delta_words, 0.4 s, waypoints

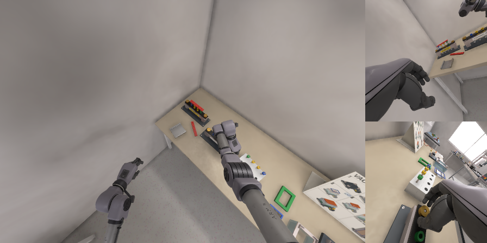R 352 861 242, 1 100 0, 56 -1 -83, 35, tips 15 22 124, 23 72 125, 5 72 125, -11 40 66, -27 37 59. L -255 760 99, 9 94 33, -24 34 -91, 38, tips 15 -20 125, 23 -73 125, 5 -73 125, -11 -40 66, -27 -37 59. Base. Head 0 62. Camera 968, 0 88 47, 100 0 0

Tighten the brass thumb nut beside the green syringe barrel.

R left 2 down 1 ccw 39 open 1t500500500i499499500m500501500r500500499l500500500 L right 0 open 1t500500500i500500500m500499500r500500500l500500500 B500500500
